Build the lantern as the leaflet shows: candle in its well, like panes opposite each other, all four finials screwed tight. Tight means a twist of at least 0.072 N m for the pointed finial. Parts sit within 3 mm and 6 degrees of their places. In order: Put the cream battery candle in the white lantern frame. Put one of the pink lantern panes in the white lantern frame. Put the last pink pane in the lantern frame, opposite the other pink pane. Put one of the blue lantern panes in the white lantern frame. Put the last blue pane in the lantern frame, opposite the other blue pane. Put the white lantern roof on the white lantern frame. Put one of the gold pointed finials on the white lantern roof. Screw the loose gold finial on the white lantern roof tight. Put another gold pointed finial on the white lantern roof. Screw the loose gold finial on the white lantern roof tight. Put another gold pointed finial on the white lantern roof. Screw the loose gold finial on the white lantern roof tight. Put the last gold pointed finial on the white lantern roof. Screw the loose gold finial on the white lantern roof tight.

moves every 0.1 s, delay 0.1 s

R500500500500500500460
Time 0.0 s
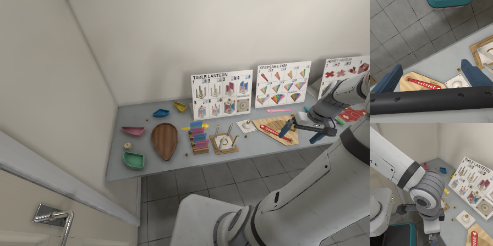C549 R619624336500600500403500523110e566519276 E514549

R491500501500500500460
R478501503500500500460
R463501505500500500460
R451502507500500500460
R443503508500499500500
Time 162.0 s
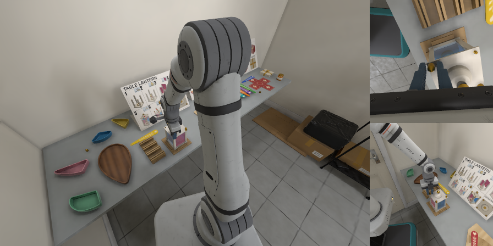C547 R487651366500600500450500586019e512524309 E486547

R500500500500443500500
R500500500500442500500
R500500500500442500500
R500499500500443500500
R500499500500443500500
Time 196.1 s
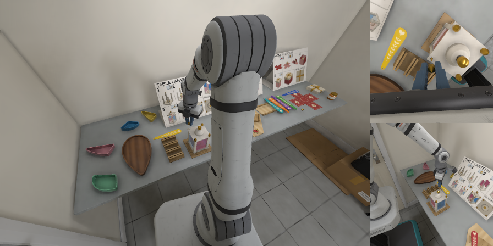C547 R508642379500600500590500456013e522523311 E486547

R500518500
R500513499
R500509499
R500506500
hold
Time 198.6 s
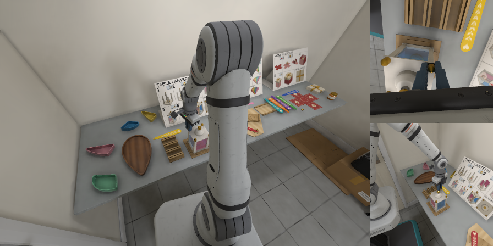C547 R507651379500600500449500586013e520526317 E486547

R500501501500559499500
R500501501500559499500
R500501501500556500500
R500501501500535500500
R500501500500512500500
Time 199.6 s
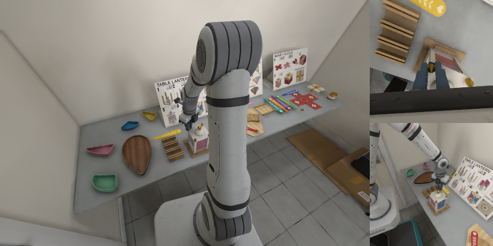C547 R507651379500600500562500578014e520526317 E486547

hold
R500500500500496500500
R500500500500476500500
R500499499500454500500
R500499499500444500500
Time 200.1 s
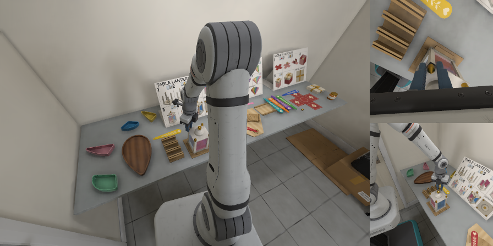C547 R507652379500600500540500591019e520526317 E486547

R500500499500443501500
R501500500500443501500
R501500500500443500500
R501500499500442500500
R500500499500442500500
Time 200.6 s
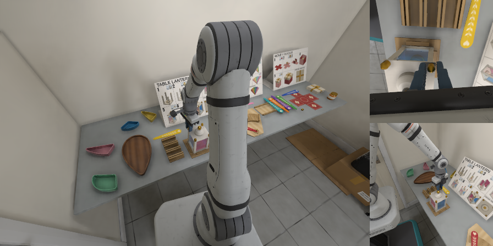C547 R507652379500600500438500578019e520526317 E486547

R500500500500443500500
R500500500500443500500
R500500500500442500500
R501499500500442500500
R500499500500443500500
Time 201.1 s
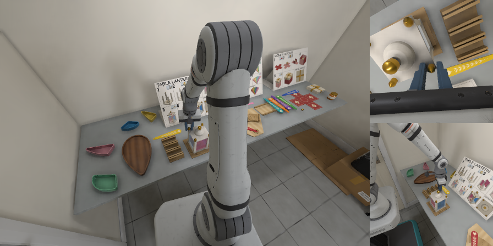C547 R507652379500600500402500481019e520526317 E486547

R500500501500443500500
R500500500500442500500
R500500500500442500500
R500500500500443500500
R500500500500443500500
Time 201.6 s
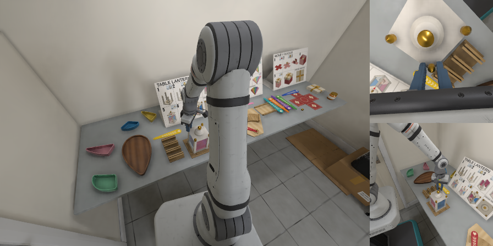C547 R507652379500600500472500404019e520526317 E486547

R500500500500443500500
R500499500500443500500
R500500500500442501500
R500500500500442501500
R501500500500443500500
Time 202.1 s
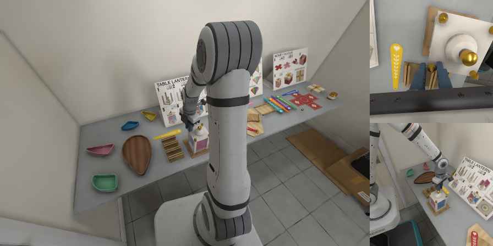C547 R507652379500600500572500431019e520526317 E486547

R500499500500447500500
R500500500500467500500
R500500500501488500500
hold
hold
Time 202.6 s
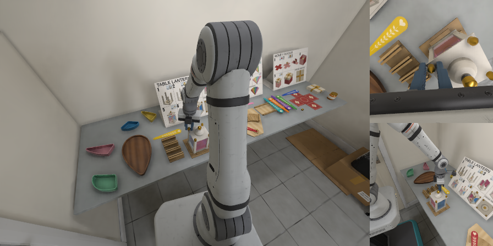C547 R507652379500600500599500486019e520526317 E486547

R500500500499500500481
hold
hold
hold
hold
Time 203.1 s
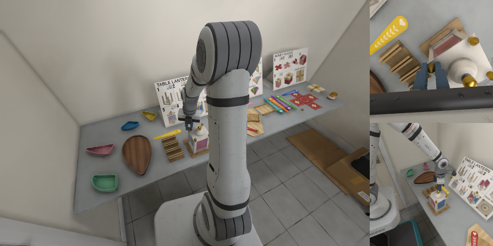C547 R507652379500600499599500486013e520526317 E486547

hold
R500500500501504500500
R500500500501525500500
R500500499500546500500
R500500499500555500500
R500499500500557500500
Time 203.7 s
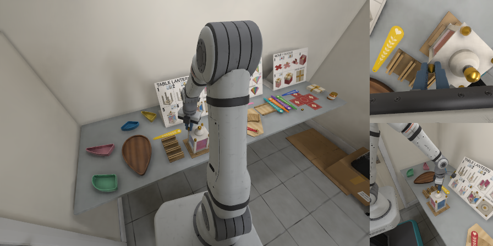C547 R507652379500600500588500452012e520526317 E486547

R500499500500558500500
R500499500500558500500
R500499500500557500500
R500499500500557500500
R500499500500557500500
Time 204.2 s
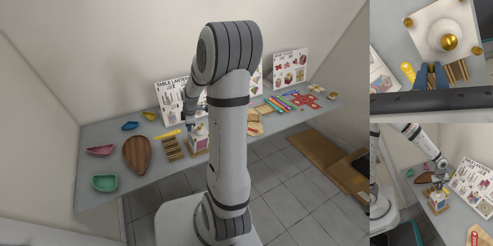C547 R507652379500600500498500400012e520526317 E486547

R500499501500558500500
R500499501500558500500
R500499501500557500500
R500499501500557500500
R500499501500558500500
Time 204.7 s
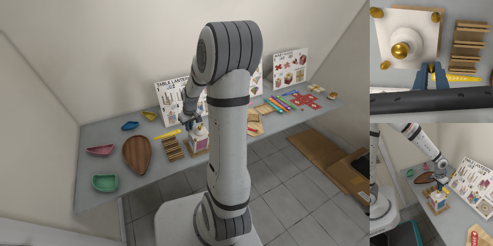C547 R507652379500600500410500456012e520526317 E486547

R500499501500558500500
R501499501500557500500
R501499501500557500500
R501500501500558499500
R500500501500558499500
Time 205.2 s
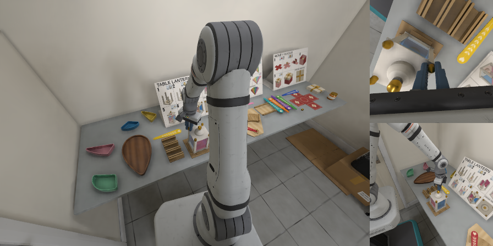C547 R507652379500600500419500559012e521526317 E486547

R500500500500557500500
R501500500500557500500
R501500500500557500500
R501499500500557500500
R501499500500554500500
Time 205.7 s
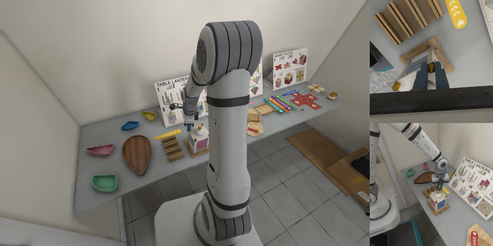C547 R507652379500600500515500599012e521526317 E486547

R501500500500534499500
hold
hold
R501499500500500500500
hold
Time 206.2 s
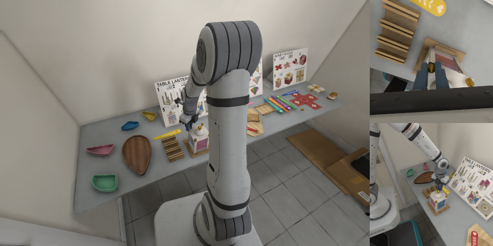C547 R507652379500600500562500579012e520526317 E486547

hold
R500499500500499500515
R500499500500500500507
hold
hold
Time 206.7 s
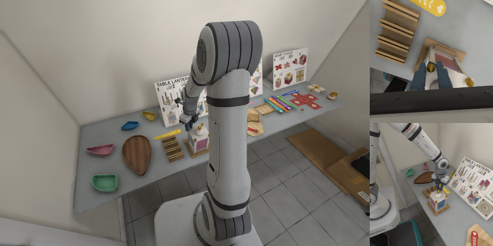C547 R507652379500600500562501578024e520526317 E486547

hold
hold
R500500499500495500500
R500500499500475500500
R500500500500454500500
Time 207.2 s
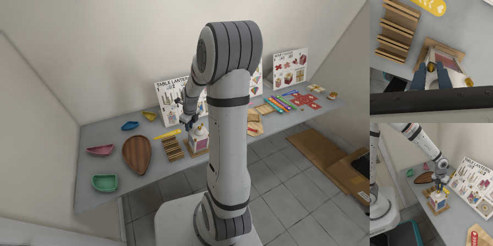C547 R507652379500600500560500580019e520526317 E486547

R500500500500445500500
R500500500500443500500
R500500500500443500500
R500499500500443501500
R500499500500442501500
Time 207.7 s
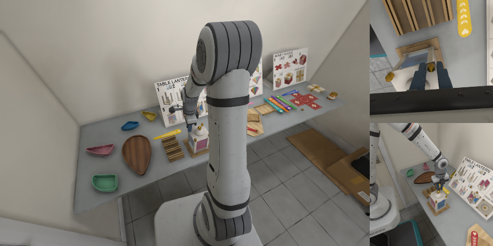C547 R507652379500600500466500594019e520526317 E486547

R501500500500442500500
R500500500500442500500
R500500500500443500500
R500500500500443500500
R500500499500443500500
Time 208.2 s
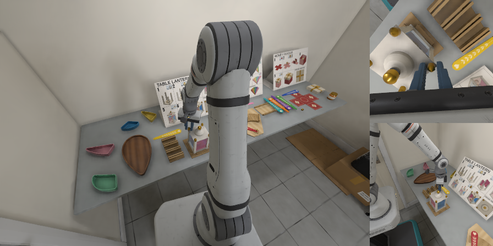C547 R507652379500600500401500514019e520526317 E486547

R500499500500442500500
R500499500500442500500
R500500500500443500500
R500500500500443500500
R500500500500442500500
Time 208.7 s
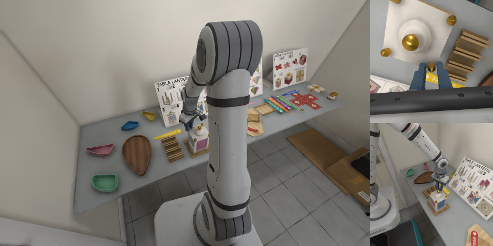C547 R507651379500600500442500418019e520526317 E486547

R500500500500442500500
R500500500500443500500
R500500500500443500500
R500499499500443501500
R500499499500442501500
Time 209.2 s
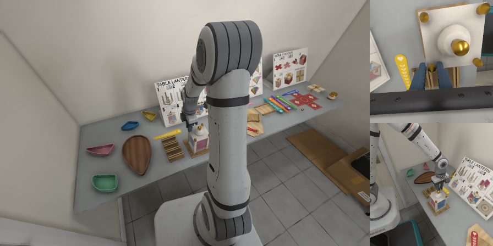C547 R507652379500600500546500411019e520526317 E486547

R501500500500442500500
R500500500500447500500
R500500500500467500500
R500500500500488500500
hold
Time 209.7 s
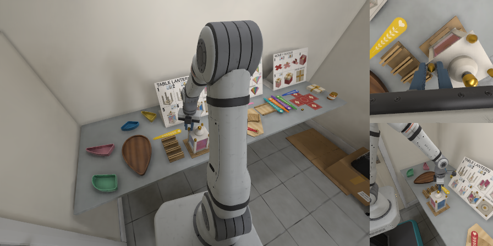C547 R507651379500600500599500484019e520526317 E486547

hold
R500499500500501500481
hold
hold
hold
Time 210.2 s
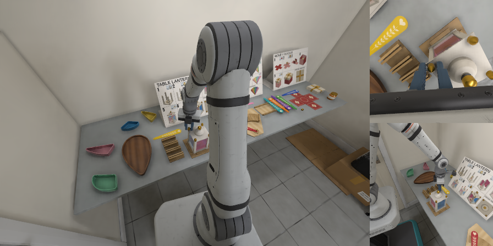C547 R507651379500600499599500485019e520526317 E486547

hold
hold
R501500500500504500500
R501500500500524500500
R500500500500545500500
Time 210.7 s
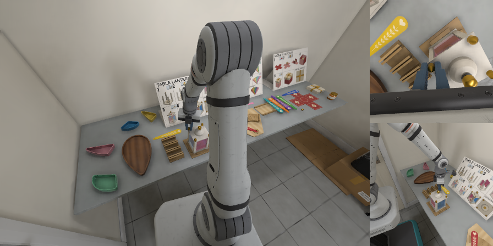C547 R507651379500600499599500483013e520526317 E486547

R500500500500555500500
R500500500500557499500
R500500500500558499500
R500500500500558500500
R500500500500557500500
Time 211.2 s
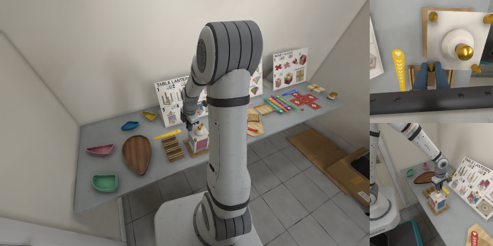C547 R507651379500600500540500409013e520526317 E486547

R500500500500557500500
R500500500500558499500
R500500500500558499500
R500500500500557500500
R500500500500557500500
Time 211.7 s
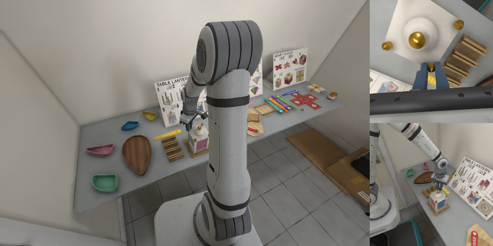C547 R507651379500600500437500422013e520526317 E486547

R500500501500558500500
R500500501500558500500
R500500501500557500500
R501500501500557500500
R501500500500558500500
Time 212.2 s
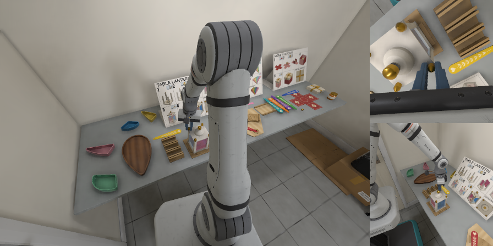C547 R507651379500600500402500519013e520526317 E486547

R501500500500558500500
R501500500500557499500
R501500500500557499500
R501500500500558500500
R501500500500558500500
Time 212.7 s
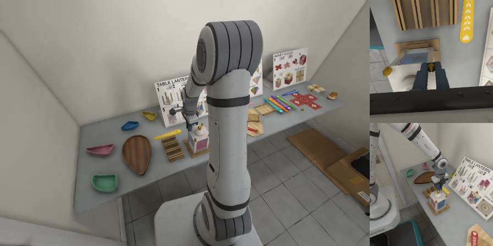C547 R507651379500600500471500596013e520526316 E486547

R501500500499557500500
R501500500500553500500
R501500500500534500500
hold
hold
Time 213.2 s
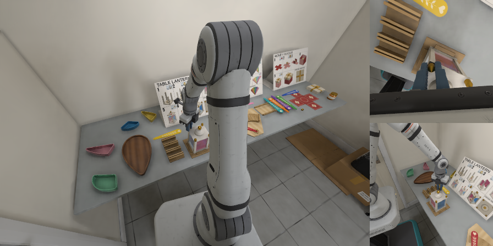C547 R507652379500600500558500581013e521526317 E486547

hold
R501500500500500500514
R501500500500500500507
hold
hold
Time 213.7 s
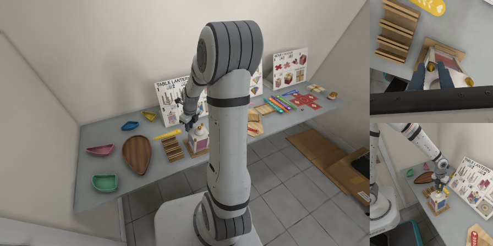C547 R507652379500600500562500578027e520526317 E486547

hold
hold
R500499500500487500500
R500499500500463500500
R500500500500448500500
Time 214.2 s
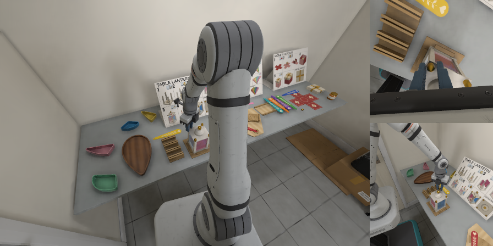C547 R508651379500600500549500587020e521526317 E486547

R500500500500443500500
R499500500500442500500
R500500500500443500500
R500500500500443500500
R500500500500442500500
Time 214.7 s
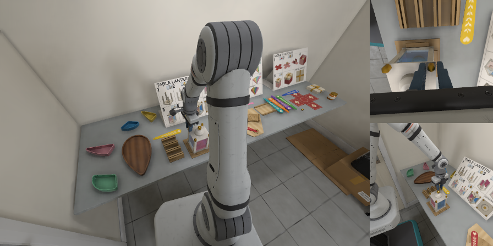C547 R508652379500600500447500585020e520526317 E486547

R500500500500442500500
R500499500500443500500
R500499499500443500500
R500500499500442500500
R500500500500442500500
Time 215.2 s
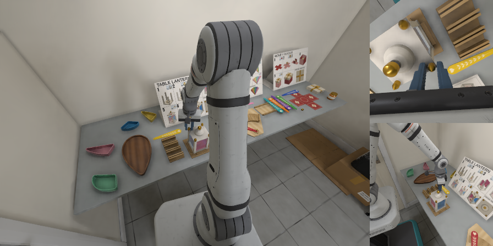C547 R507651379500600500400500492020e520526316 E486547

R500500500499443500500
R500500500499443500500
R500500500500443500500
R500500500500443501500
R500500500500442501500
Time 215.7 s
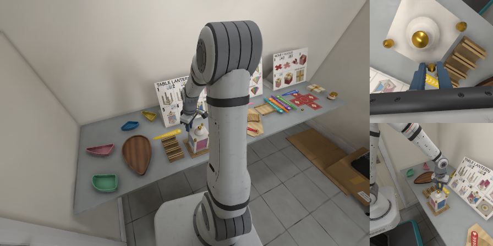C547 R507652379500600500461500408020e520526317 E486547

R500500500501442500500
R500499500501443500500
R500499500500443500500
R501500500500442500500
R500500500500442500500
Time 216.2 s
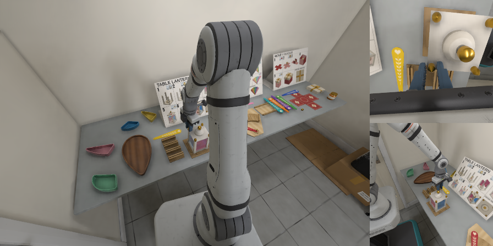C547 R507651379500600500564500423020e520526317 E486547

R500500500500443500500
R500500500500456500500
R500500500500479500500
hold
hold
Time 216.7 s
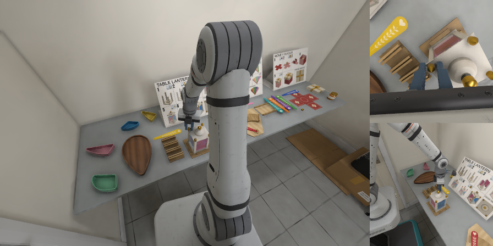C547 R507652379500600500599500486020e520526317 E486547

R500500500500500500480
hold
hold
hold
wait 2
R500499500500504500500
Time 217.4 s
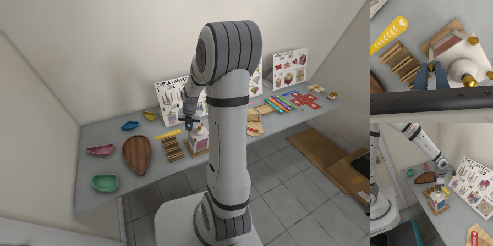C547 R507652379500600500599500486013e520526317 E486547

R500499500500524500500
R500499500500546500500
R500499500500556500500
R500499500500557500500
R500499500500557500500
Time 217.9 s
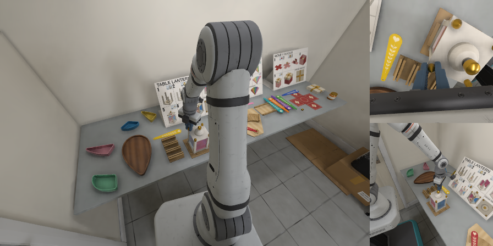C547 R507652379500600500575500434013e520526317 E486547

R500499500500557500500
R500499500500558500500
R500499500500558500500
R500499500500557500500
R500499500500557499500
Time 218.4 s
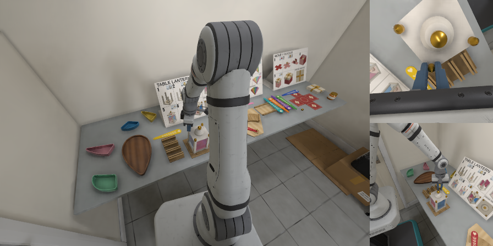C547 R507652379500600500476500403013e520526317 E486547

R500499501500558499500
R500499501500558500500
R500499501500557500500
R500499501500557500500
R500499501500558500500
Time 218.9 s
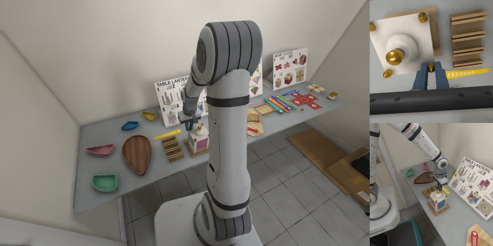C547 R507652379500600499403500476013e520526317 E486547

R500499501500558500500
R501499501500557499500
R501499501500557499500
R501499501501558499500
R501499500501558499500
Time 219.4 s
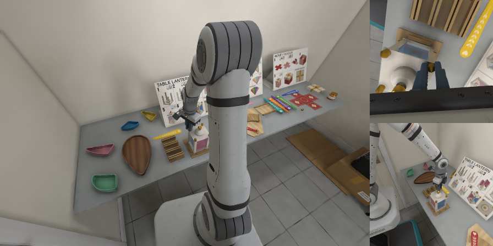C547 R507652379500600499434500575013e520526317 E486547

R500499500500557500500
R500499500500557500500
R500499500500558500500
R500499500500554500500
R501499500500533500500
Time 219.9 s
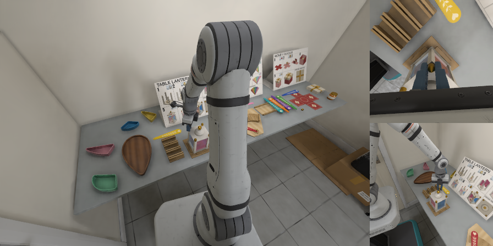C547 R507652379500600500536500593013e520526317 E486547

R501499500500511500500
hold
hold
R500499500500500499515
R500499500500500499507
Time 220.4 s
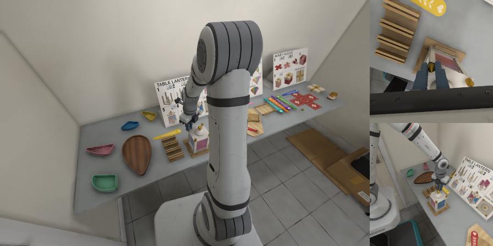C547 R507652379499600499562501579013e521526317 E486547

hold
hold
R500500500501487500500
R500500500500465501500
R500500499500449501500
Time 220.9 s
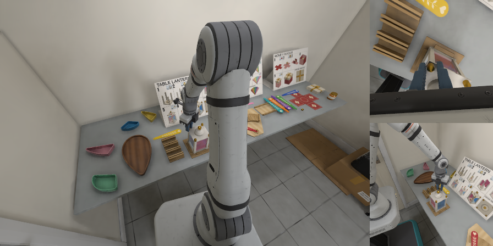C547 R507651379500600500549500587020e520526317 E486547

R500500500500444500500
R500500500500443500500
R500500500500443500500
R501500500500443500500
R500499499500443500500
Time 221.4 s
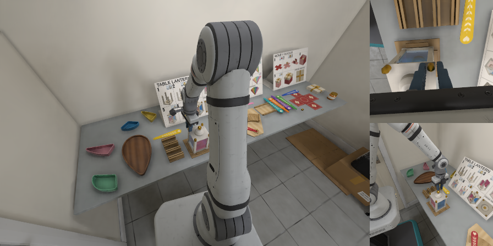C547 R507652379500600500448500585020e520526317 E486547

R500500499500444500500
R500500500500444500500
R500500500500443500500
R500500500500443500500
R500499500500443500500
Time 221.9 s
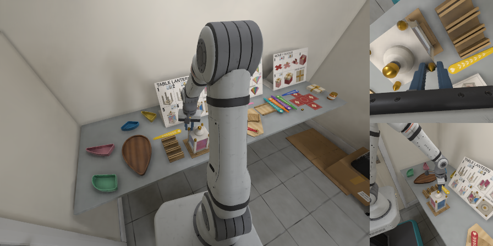C547 R507652379500600500400500495020e520526317 E486547

R500499500500443500500
R500500500500444500500
R500500500500444500500
R500500500500443500500
R500500500500443500500
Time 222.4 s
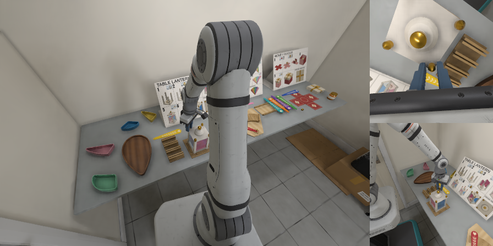C547 R507651379500600500457500410020e520526316 E486547

R500500499500443500500
R500500500500443500500
R500499500500443500500
R500500500500444500500
R500500500500444500500
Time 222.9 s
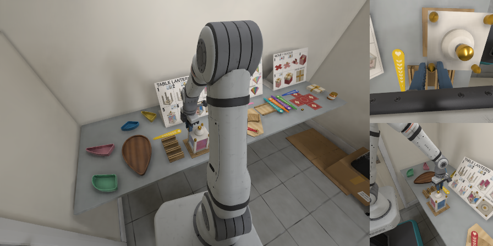C547 R507651379500600500559500420020e520526317 E486547

R500500500500443500500
R500499500500456500500
R500499500500479500500
R500500500
hold
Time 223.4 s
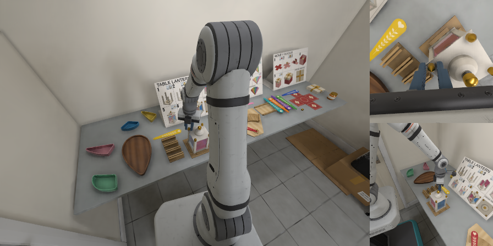C547 R507651379500600500598499479020e520526317 E486547

hold
R500500500500500501480
hold
hold
hold
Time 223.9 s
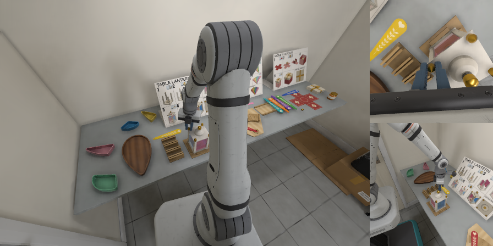C547 R507652379500600500598500479013e520526317 E486547

hold
hold
R500499499500513499500
R500499499500536499500
R500499500500551500500
R500499500500556500500
